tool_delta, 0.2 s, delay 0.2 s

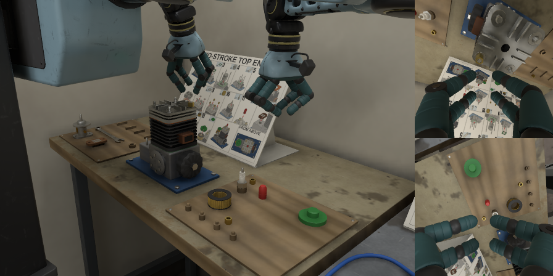R 144 217 722, 0 100 1, -93 0 -38, 14, tips 19 -15 109, 19 15 109, -19 15 109, -19 -15 109. L -37 189 904, 14 95 27, -90 0 44, 22, tips 19 19 130, 19 -19 131, -19 -19 131, -19 19 131. Base. Camera 412, 0 34 94, 100 0 0

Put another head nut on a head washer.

R500500500500500500501t500500500i500500500m500500500r500500500 L475529506478503428501t500500500i500500500m500500500r500500500 B500500500
